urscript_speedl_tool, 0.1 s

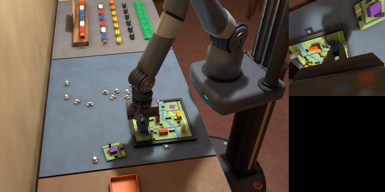R -12 874 852, 1 100 0, -99 0 -16, 15. Base. Camera 1768, 0 64 76, 100 1 0

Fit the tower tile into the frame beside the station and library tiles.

speedl(in_tool([0.000, -0.002, 0.014, 0.00, 0.00, 0.00]), a=5)
rq_move(255)
set_base([0.000, 0.000, 0.00])
